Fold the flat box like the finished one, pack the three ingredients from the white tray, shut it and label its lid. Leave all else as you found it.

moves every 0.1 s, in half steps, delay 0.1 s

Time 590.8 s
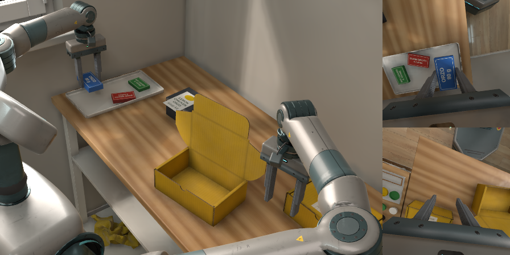C536 R568722477501600500425500566064e576659392 L422737643500600500416500445055e370674574

L561484387500538500500
L567492377498542501500e480488493
L569496373497542499500
L569498373497542499500
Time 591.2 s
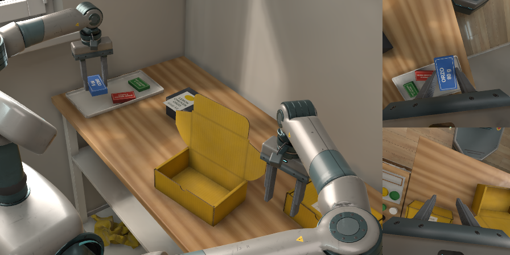C536 R568722477501600500425500567064e576659392 L430734627500600501408500461055e364672573

L569498373497542499500
L569498373499544498500
L569498373499544498500
L571498372497544499500e533488504
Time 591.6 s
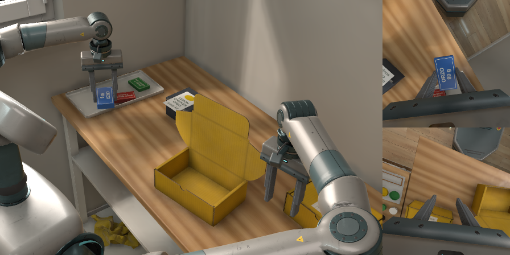C536 R568722477501600500425500566064e576659392 L441734608500600501401500484055e363671573

L571498372498544501500e545486506
L572498374498542501500e554482505
L574498377498540501500e561484505
L576498381497538499500e573486506
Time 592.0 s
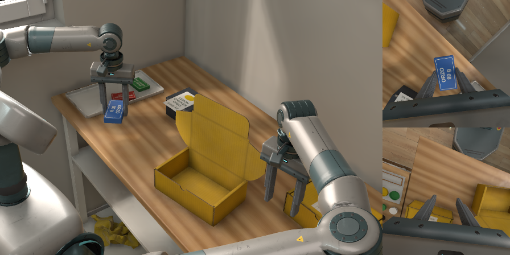C536 R568722477501600500425500566064e576659392 L453734587500600501400500508055e369668573

L582498384497536499500e584484504
L587498388499534498500
L595498393499530498500
L598498398500528500500
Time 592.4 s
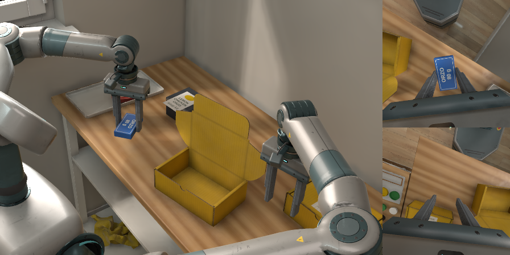C536 R568722477501600500425500566064e576659392 L466734569500600500404500529055e381666574

L602498402500524500500e621486489
L605498407500522500500e623486483
L609498410499520498500e626488477
L609498412499520498500e627494471
